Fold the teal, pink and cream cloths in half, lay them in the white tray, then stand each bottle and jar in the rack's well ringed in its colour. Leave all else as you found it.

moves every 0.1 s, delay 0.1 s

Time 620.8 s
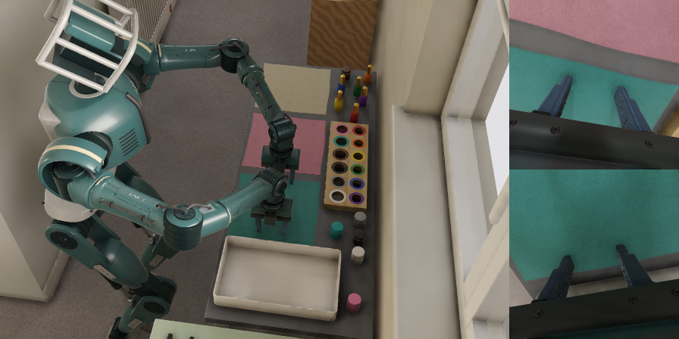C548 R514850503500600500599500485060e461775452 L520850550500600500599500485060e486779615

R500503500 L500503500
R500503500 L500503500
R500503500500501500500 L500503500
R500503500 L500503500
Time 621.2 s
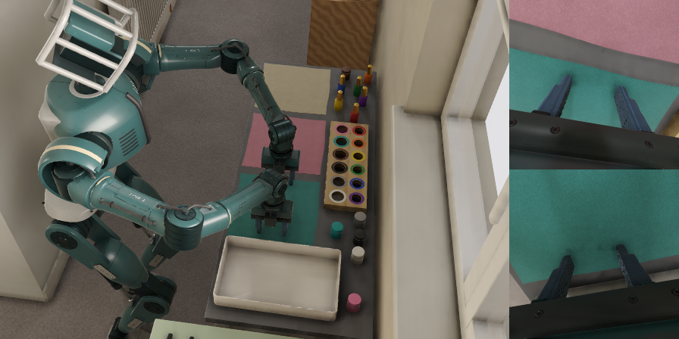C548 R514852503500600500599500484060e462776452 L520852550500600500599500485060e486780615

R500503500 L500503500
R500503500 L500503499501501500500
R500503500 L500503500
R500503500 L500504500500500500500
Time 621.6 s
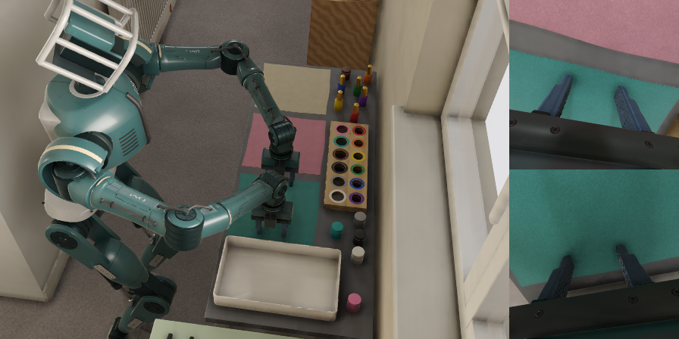C548 R514853503500600500599500484060e462776453 L520853550500600501599500484060e486780614

R500503500 L500504500
R500499500 L500500501500500500500
hold
hold
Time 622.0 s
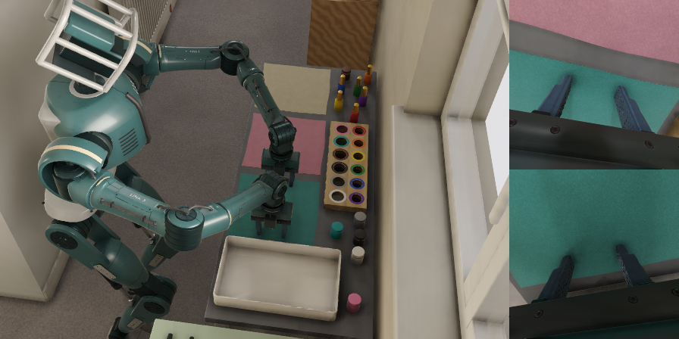C548 R514853503500600500599500484060e462776453 L520853550500600501599500484060e486781614

L500500500
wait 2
R500501500 L500501500
R500502500 L500502500
R500503500 L500503500
R500504500 L500504500
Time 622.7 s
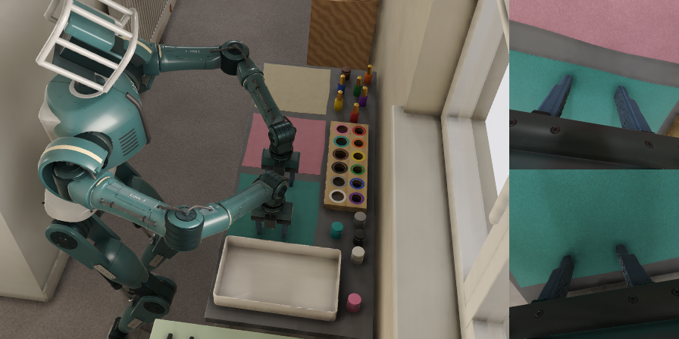C548 R514854503500600500599500484060e462777453 L520853550500600501599500484060e486781615

R500504500
R500505500
hold
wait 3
R500504500500500500490 L500504500500500500490
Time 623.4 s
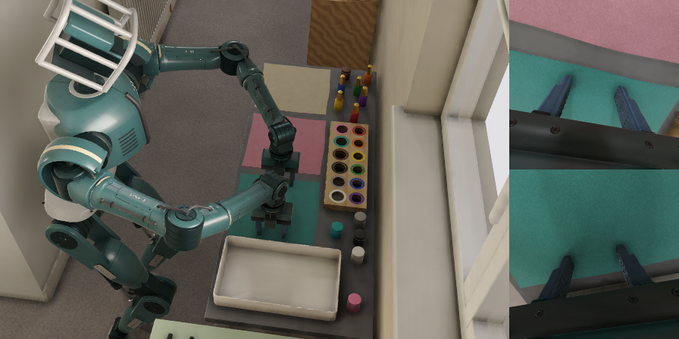C548 R514854503500600500599500484060e462777453 L520853550500600501599500484060e486781614

R500504500500500500490 L500504500500500500490
R501504500500500500490 L500504500500500500490
R501504500500500500490 L501504501500500500490
R501504500500500500490 L501504501500500500490
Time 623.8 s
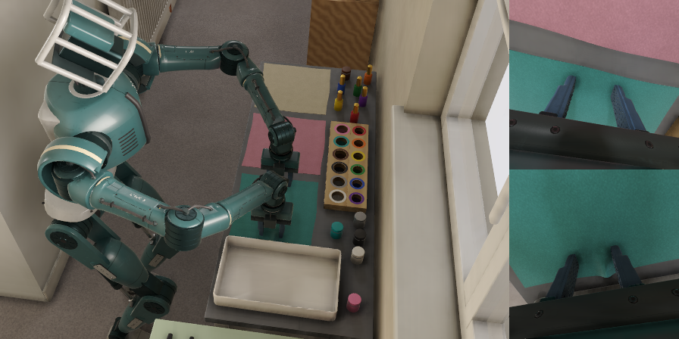C548 R514854503500600500599500484042e462777453 L520853550500600501599500484046e486781614

R500504500500500500490 L501504501500500500490
R500504499500500500490 L500503501500500500490
R500504499500500500490 L500504500500500500490
R501504499500500500490 L501504500500500500490
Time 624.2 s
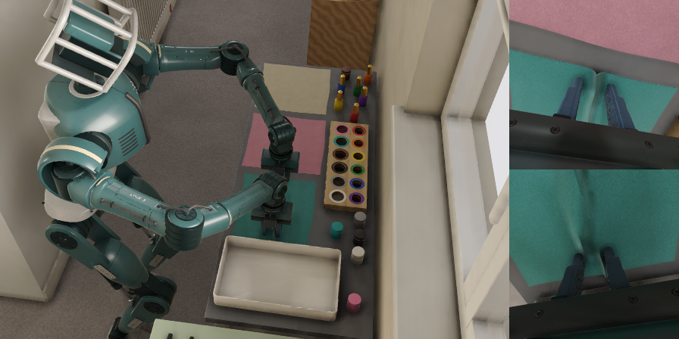C548 R514854503500600500599500484024e462777453 L520853550500600500599500484024e486781615

R501504499500500500490 L501504501500500500490
R501504499500500500490 L501504501500500500490
R500504499500500500492 L500504501500500500492
R500504499500501500494 L501504501500500500493
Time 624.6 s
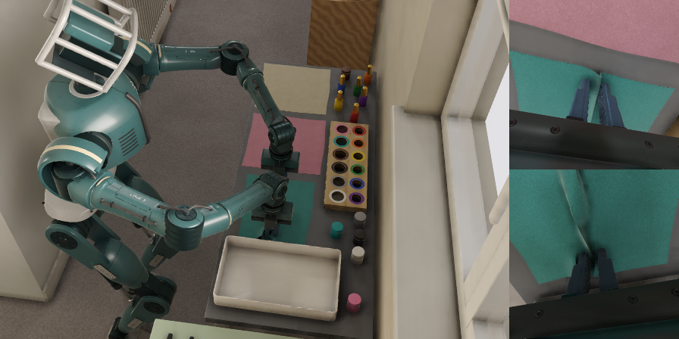C548 R514854503500600500599500485011e462777453 L520853550500600500599500484010e486781615

R500504499500501500495
R500504498500500500495
R500504498500500500495 L500504501
hold
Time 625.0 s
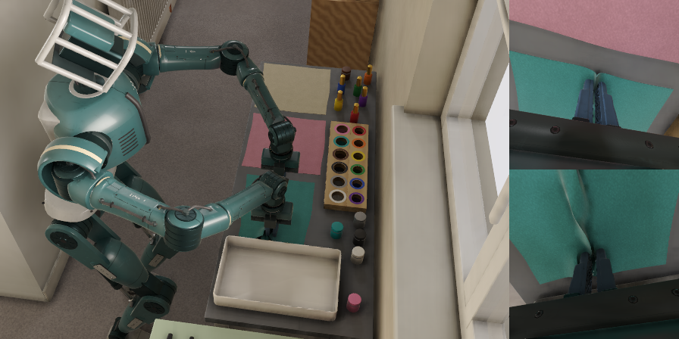C548 R514854503501600501599500485008e462777453 L520853550500600500599500484005e486781615

hold
hold
hold
hold
hold
R500505499
hold
R500504498
hold
L500505501
hold
L500504501
hold
R500505499
hold
R500504498
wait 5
R500505499
hold
L500505501
R500504498
hold
L500504501
hold
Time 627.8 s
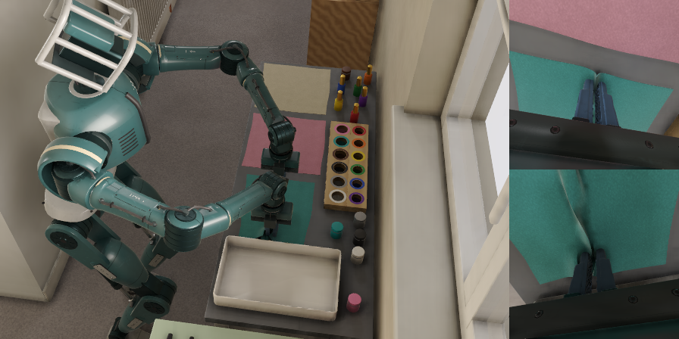C548 R514854503501600501599500485008e462777453 L520853550500600500599500484005e486781615

hold
hold
hold
hold
R500505499
hold
hold
R500504498
hold
L500505501
hold
L500504501
hold
R500505499
hold
R500504498
hold
hold
hold
hold
L500505501
hold
R500505499 L500504501
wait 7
R500503498 L500503501
R500501498 L501501501
R500499498 L501499500
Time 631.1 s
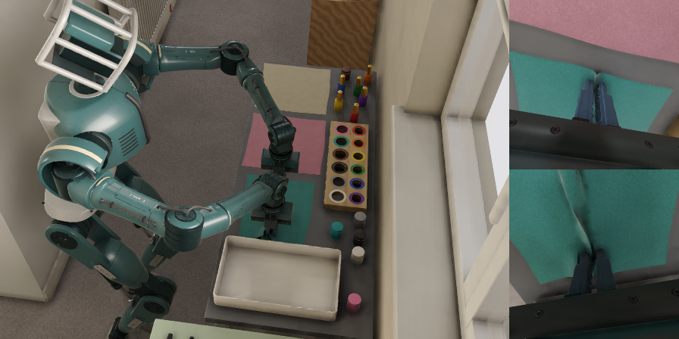C548 R514854503500600501599500485008e462777453 L520853550500600500599500484005e486781615

R500496498499500501500 L501496500500499500495
R501493499 L501493500
R501492500 L501493500
R501492500 L501493500
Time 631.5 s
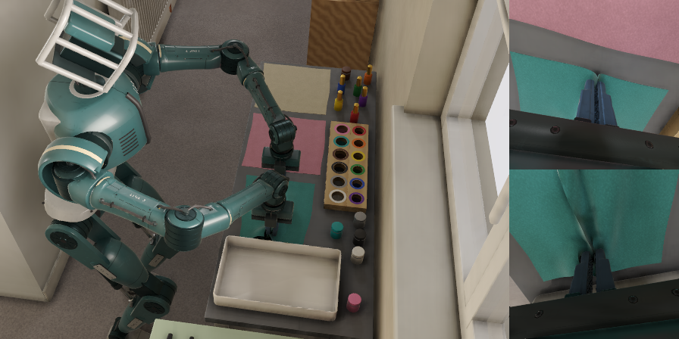C548 R514851503500600500599500485007e462776453 L520851550500600500599500485002e486780615

R500492499 L501493500
R500493499 L501493500500500501500
R500494499 L501494500
R501495500 L501495500
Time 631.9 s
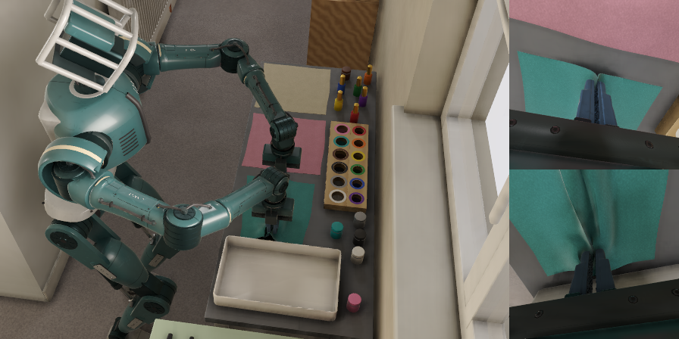C548 R514848502500600500599500485007e461774452 L521848550499600500599501485002e486779615

R500496500 L501496500
R500497500
hold
hold
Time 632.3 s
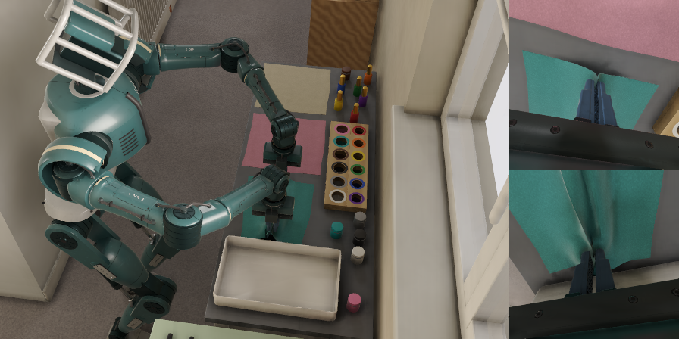C548 R514847502500600500599500485007e461773452 L521847550499600500599501485002e486778615

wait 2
R501496500 L501496500
R501491500 L501491500
R502485500499500500500 L502485500
R502481499 L503481499
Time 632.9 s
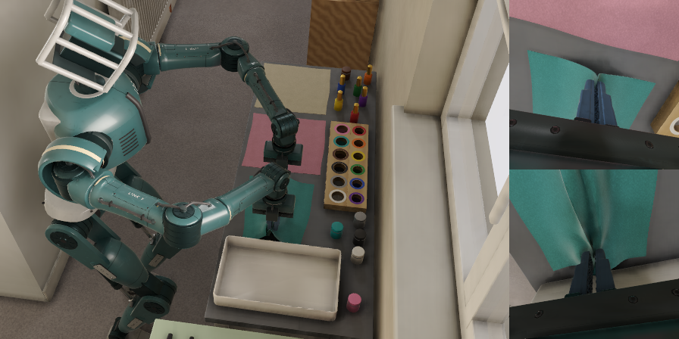C548 R515843502500600500599500485007e461772452 L521843550500600500599500485002e486777615

R503479500 L504478499
R503479499 L503478499
R503479500 L503479500
R503478500 L503479499e500487498
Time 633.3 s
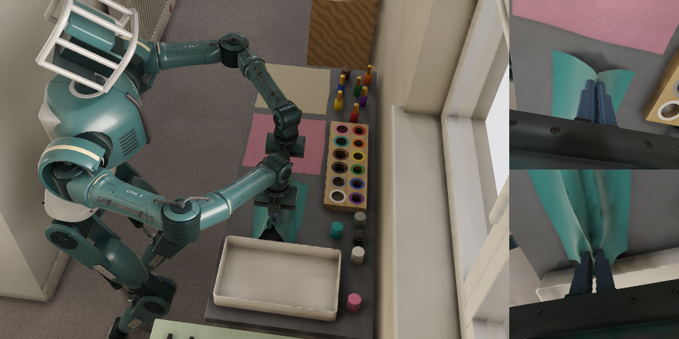C548 R516834502500600499599500485007e461768452 L523834550500600500599500485002e486773615

R503479500 L503479499
R503479499 L503479499
R504479499 L503479500
R503480500 L503479500
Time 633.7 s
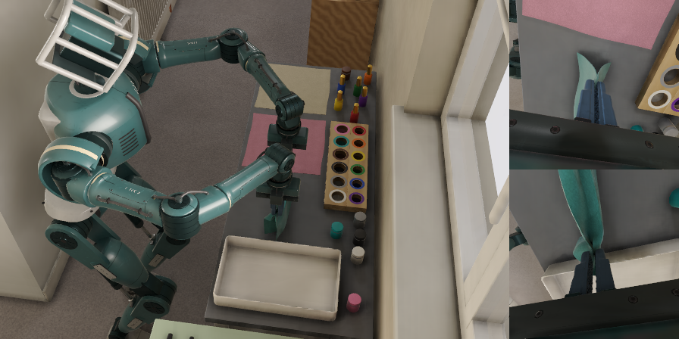C548 R518825502500600499599500484007e461764453 L524825549500600500599500485002e486768614

R502484500 L503483500
R502488500 L502488499
R501494500
R500498500 L500499500
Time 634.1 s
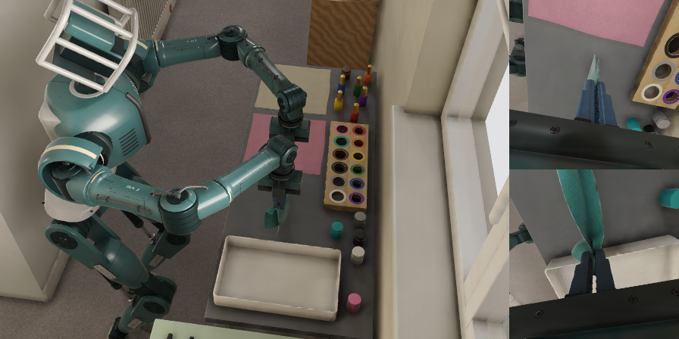C548 R518820502500600499599500484007e461761454 L525820549500600500599500485002e486766613

hold
hold
hold
hold
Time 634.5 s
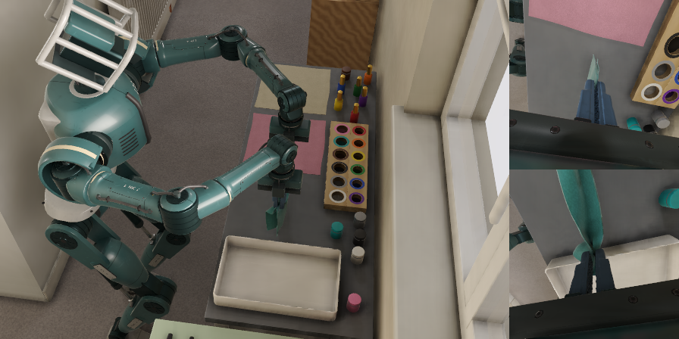C548 R518820502500600499599500484007e461761454 L525820549500600500599500485002e486766613

hold
hold
hold
hold
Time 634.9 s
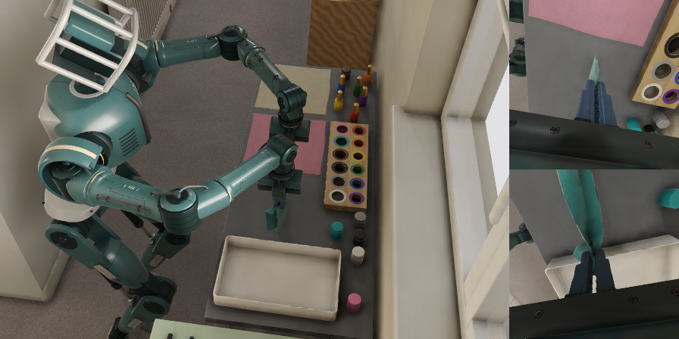C548 R518820502500600499599500484007e461761454 L525820549500600500599500485002e486766613

hold
hold
hold
hold
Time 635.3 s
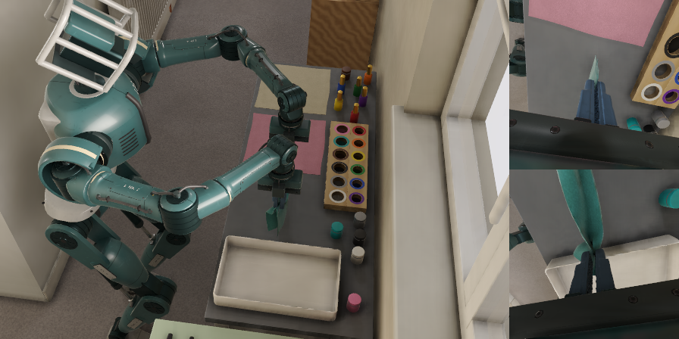C548 R518820502500600499599500484007e461761454 L525820549500600500599500485002e486766613

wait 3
R499503500500500499500 L499502500500500498500
R497506500500500497500 L498505501499500497500
R495509501500500496500 L496510501499500496500
R494511501500500496500 L495512501499500496500
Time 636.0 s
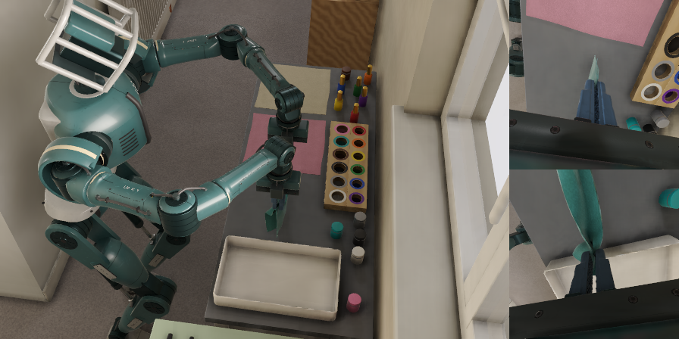C548 R517822502503600499599497484007e460762452 L524822549504600499599496485002e486767615

R493513501500500495500 L493513501499500496500
R492513501500500495500 L493512502499500495500e498500510
R491512502499500494500 L492512501499500494500
R492512501499500493500e495499492 L492511501499500493500
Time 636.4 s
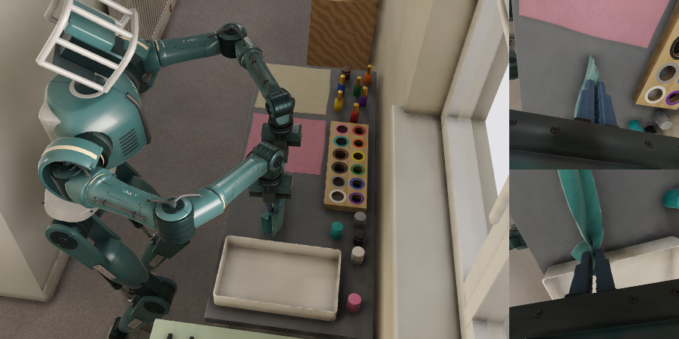C548 R514827503511599499598489484007e458764448 L521827550511599498598489485002e485767620

R491511501499500493500 L492512502499500493500
R491510501499500494500 L492511502499500493500
R491511501499500494500 L491511502499500493500
R491511501499500494500 L491510501499500494500
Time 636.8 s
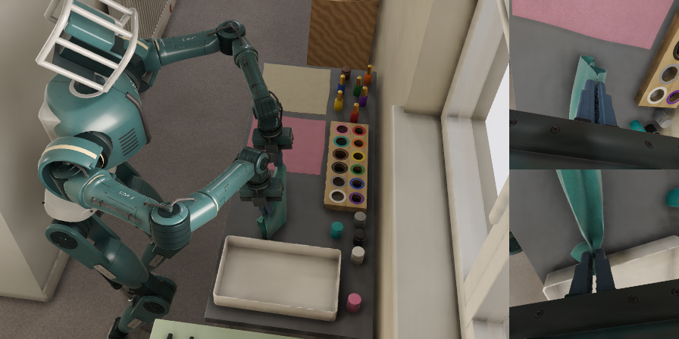C548 R510832503521598497597479485007e456763444 L517832550521598496597479485002e484769624

R490510501499500494500 L490510502500500494500
R490510502499500494500 L490510501500500493500
R490510502499500493500 L490510501499500493500
R490510501499500493500 L491510502499500493500
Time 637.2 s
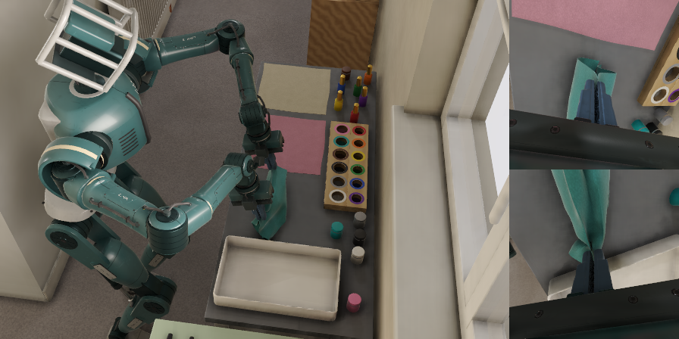C548 R506836504530595496594470485003e455765442 L513836551530595495594469485002e483770626

R490509501499500493500 L491510502499500493500
R490509502499500494500 L490509502499500494500
R489510502499501494500 L490509502499500494500
R490509501499501493500 L490509502499500493500
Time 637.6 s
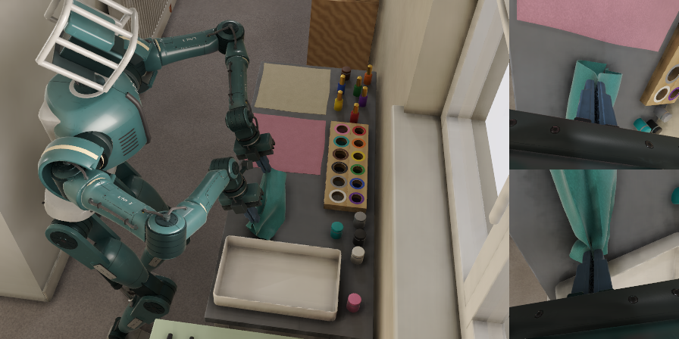C548 R502840505539592494591460485003e454767441 L509840552539592494591460486002e483773629

R490509501499500493500 L489509502499500493500
R489509501499500494500 L489509502500500494500
R489509501499500495500 L489509502500500494500
R489508501499500495500 L489509501499500495500
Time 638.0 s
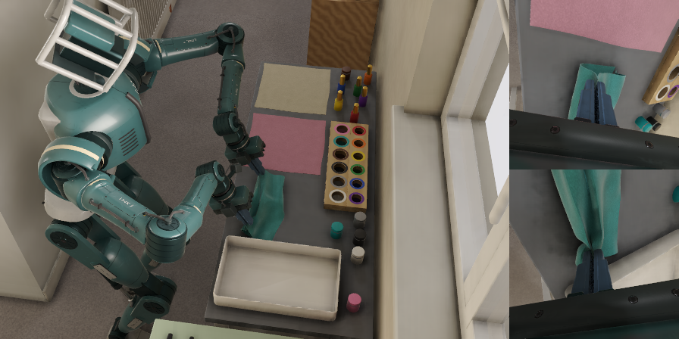C548 R497844505548588493587452486003e454770440 L504844553548588493586452486002e482776629

R489508502499500495500 L489508502499500495500
R488508502499500495500 L488508502500500495500
R488508501499500495500 L488508502500500494500
R489507501499500495500 L489508502499500494500
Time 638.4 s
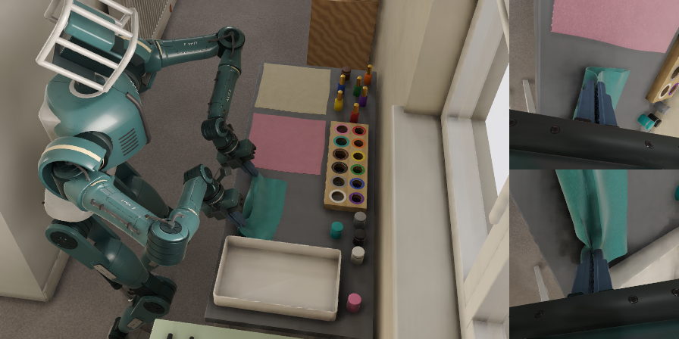C548 R492847506554584492583445487003e454774441 L499847553554583492582445487002e482779629

R491506502499500496500e503505504 L491507502499500496500
R493505501499500497500e503502504 L494504501500500497500
R496503501500500498500e501502501 L496502501
hold
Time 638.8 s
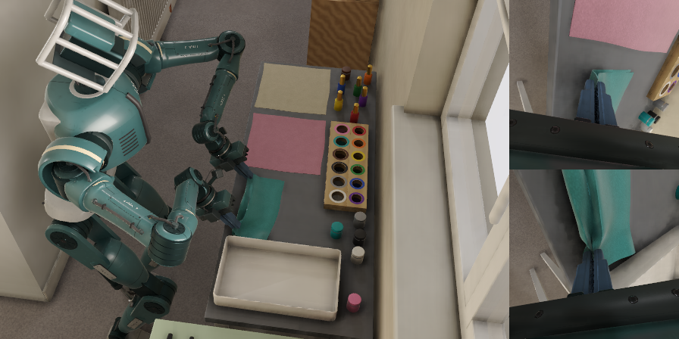C548 R489849507558581492580441487003e455775442 L496849554558581491580441488002e482782628

L500500500
hold
hold
R500499499500500500519 L500500500500500500520
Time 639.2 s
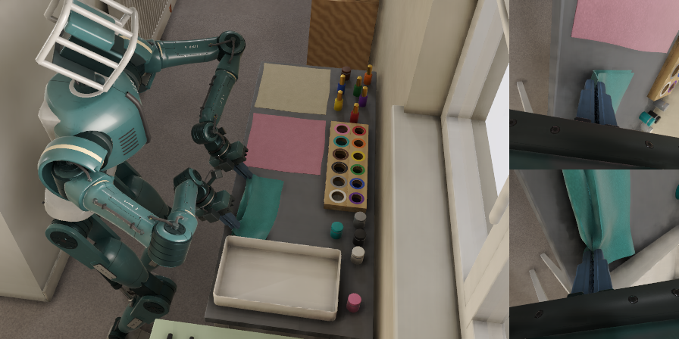C548 R489849507558581492580441487003e455776442 L496849554558581491580441487002e482782628

hold
R500500500
hold
hold
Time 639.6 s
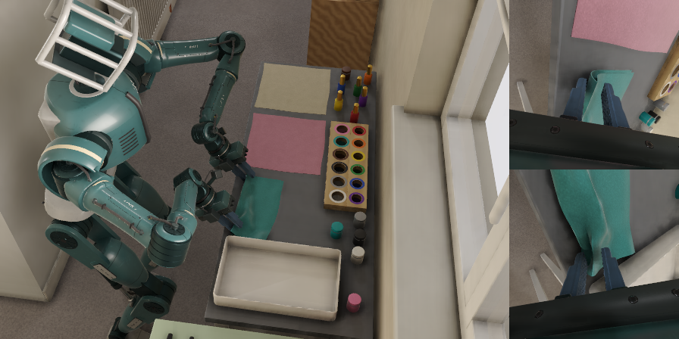C548 R489849506558581492580441487022e455775442 L496849554558581491580441487022e482782628

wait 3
R496498501 L497497500
R492495501499500501500 L493495501500500501500
R488491501499500502500 L488491502500500502500
R486488502500500504500 L486488502500500503500
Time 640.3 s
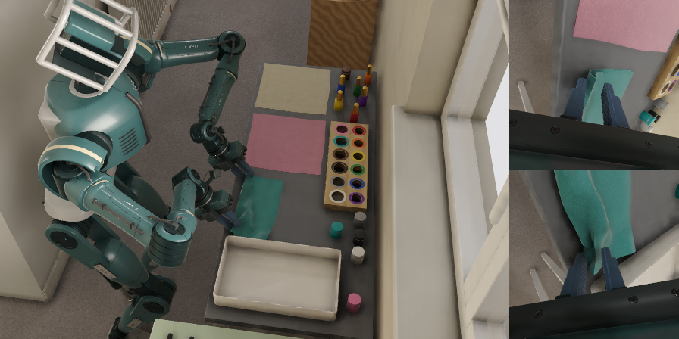C548 R487848507558581491580442487022e455775442 L494848554557581491580442487022e482781629

R489487501501500507500 L490487501501500507500
R494487501501500510500 L495487500502499510500
R499487501501500512500 L499486500502499512500
R502486500502500513500 L501486500502500513500
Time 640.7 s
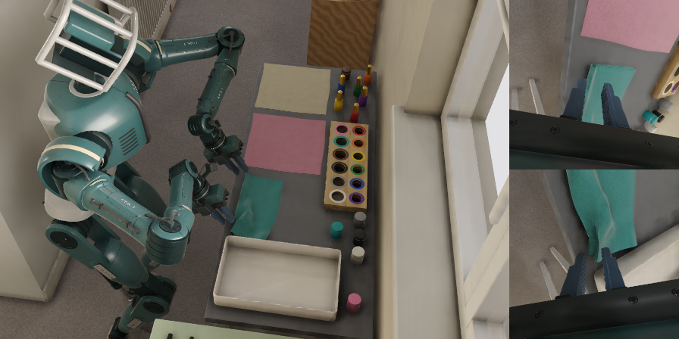C548 R483843507550586492585450487022e454771440 L491843555550586492585449487022e482778629

R505485499502500513500e495492496 L505485499501500513500e499483504
R508485499502500513500e497487499 L507486499501500513500
R510486498502500512500e498486500 L510485498502500513500
R512486499502500512500 L511486498502500513500
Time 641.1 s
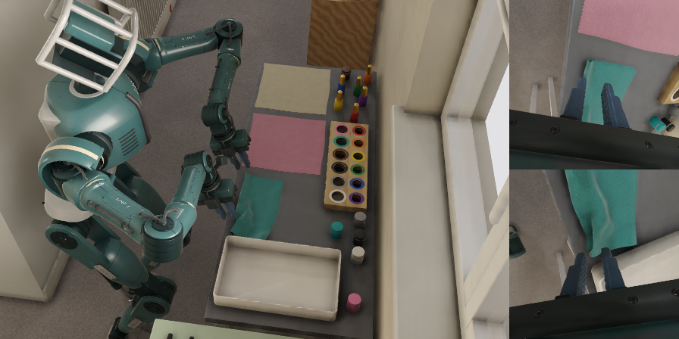C548 R486836507530595495594469486022e452764439 L493836554531595495594469486022e482770631

R512487498502500512500 L512486498502500512500
R512486498502500512500 L512487498501500512500
R512486498502500512500 L512486498501500512500
R512486499502500511500 L512486498502500511500
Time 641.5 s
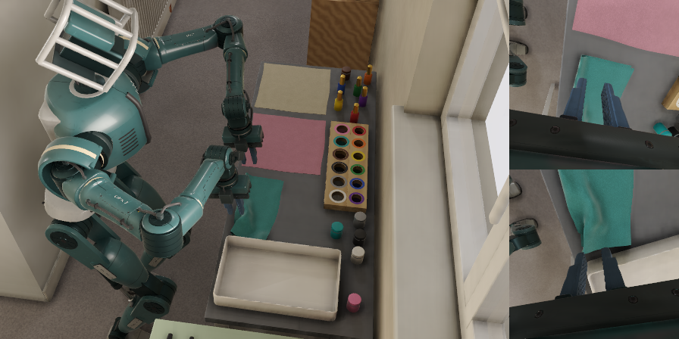C548 R490831506515599497598485485022e452762440 L497831554515599498598485485022e482768629

R510489498501500509500 L510488498502500509500
R507492499501500507500 L507492499501500507500
R503496500 L503496500
hold
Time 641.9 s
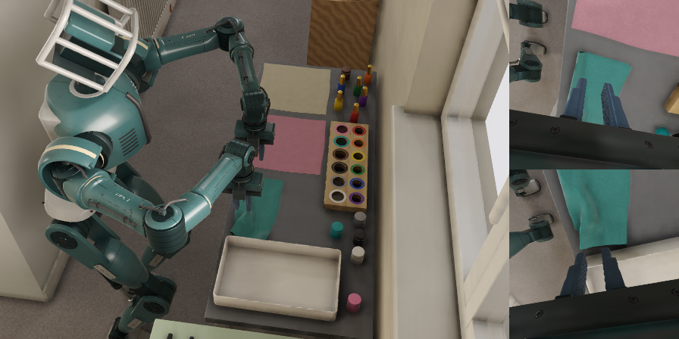C548 R494826506500600500599500485022e454762443 L502826553501600500599499485022e483767626

R500500500500500500500 L500500500500500500500
hold
hold
B500502500
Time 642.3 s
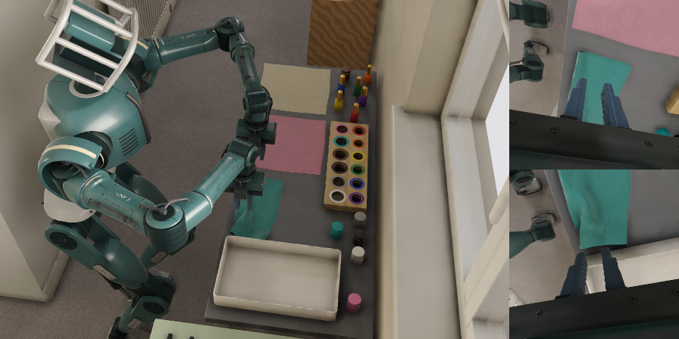C548 R494826506500600500599500485022e454762443 L502826553500600500599500485022e483767626

B500506500
B500511500
B500516500
B501520499
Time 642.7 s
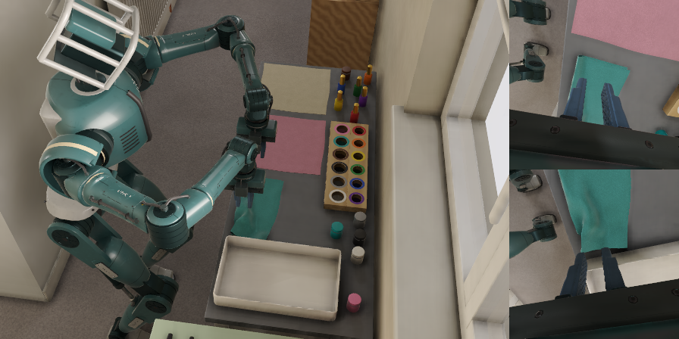C548 R495826510500600500599500485022e455762447 L503826557500600500599500485022e484767630

B501523499
B500527499
B500530500
B501533500
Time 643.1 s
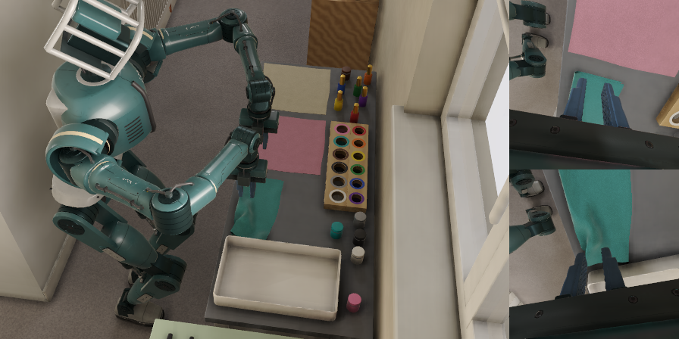C548 R497826520500600500599500485022e457762458 L504826568500600500599500484022e486767641

B501535499
B501537499
B500537499
B500538499
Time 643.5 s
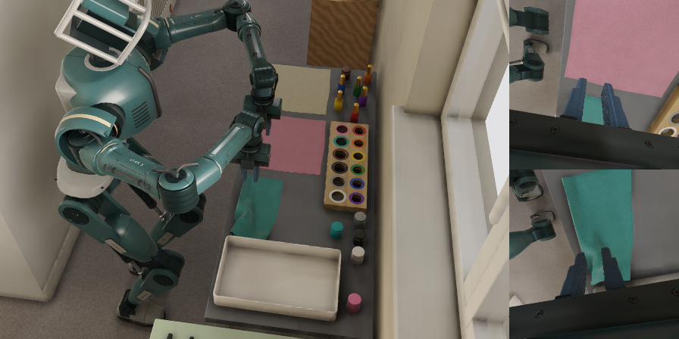C548 R499826534500600499599500485022e458762469 L507826581500600500599500484022e488767652

B501538499
B501538500
L500500500 B501537500
B500536499
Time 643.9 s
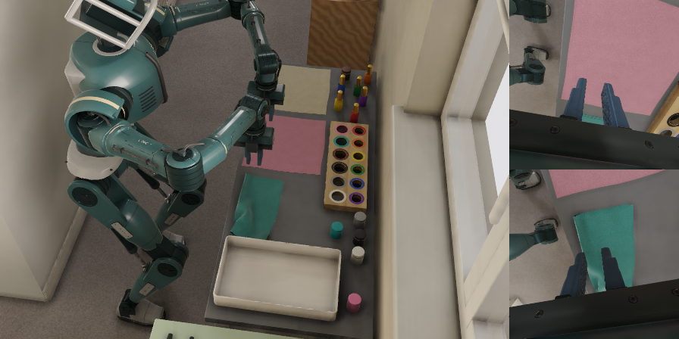C548 R502826549500600499599500484022e461762485 L510826597500600500599500484022e491767668

B500534499
B500531499
B501527500
R500500499 B501524500
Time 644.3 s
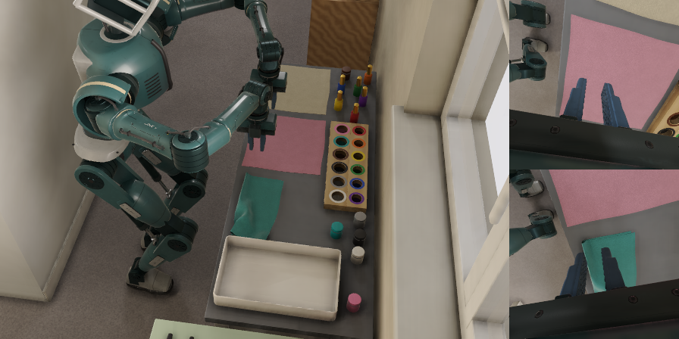C548 R504826564500600499599500484022e464762502 L512826612500600500599500484022e494767685

B501521500
B500517499
B500512499
B500508500
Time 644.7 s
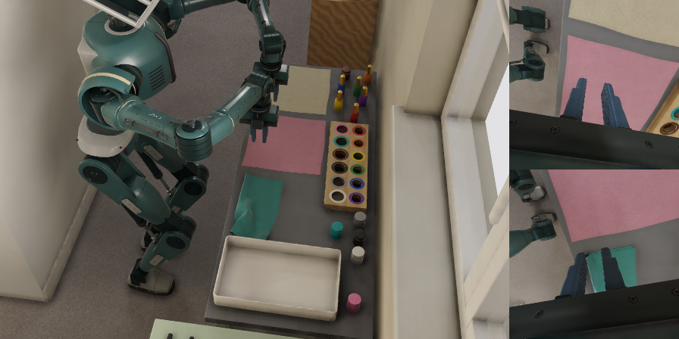C548 R505826572500600499599500484022e465762509 L513826619500600500599500484022e495767692

hold
hold
hold
hold
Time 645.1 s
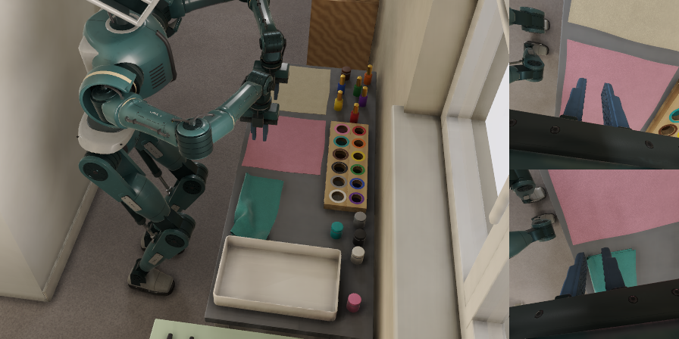C548 R506826572500600499599500484022e465762510 L513826620500600500599500484022e495767693

hold
R504503500500500500522 L503503500500500500522
R508507500 L506507500
R512512500 L511512500
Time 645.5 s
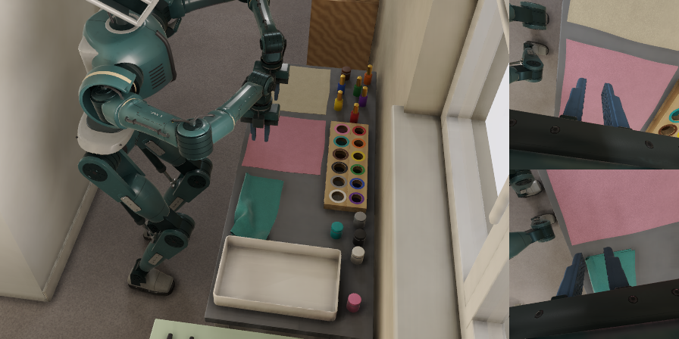C548 R507827572500600500599500484032e465762510 L514827620500600500599500484027e496768693

R515514499 L514515500
R516516499 L515517499
R517516499 L514516499
R517516500 L514516500
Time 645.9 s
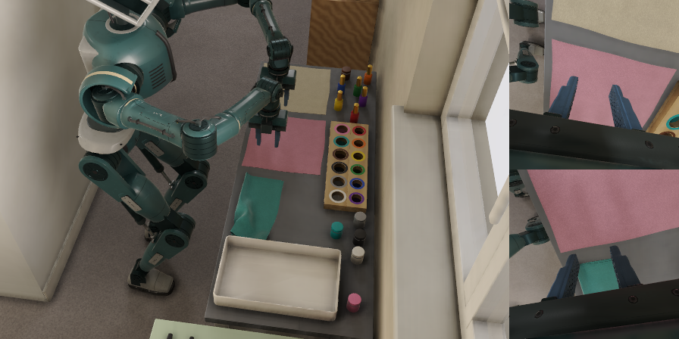C548 R513833572500600499599500484044e468765513 L520833619500600500599500484044e496771691

R517516500 L515516500
R517516499 L514516499500499500500
R516517499 L513517499
R514518500501500500500 L512518500
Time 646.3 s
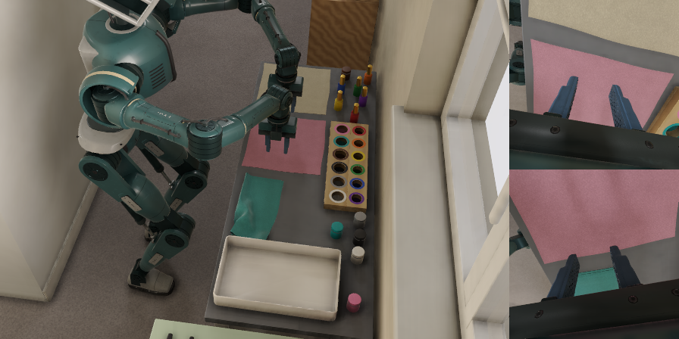C548 R521841572500600499599500484044e471770517 L526841619500600500599500485044e497776687

R511520500 L510519500
R507521500 L506520500
R503521500 L502521500e500508497
R501518500 L501518500e500504498
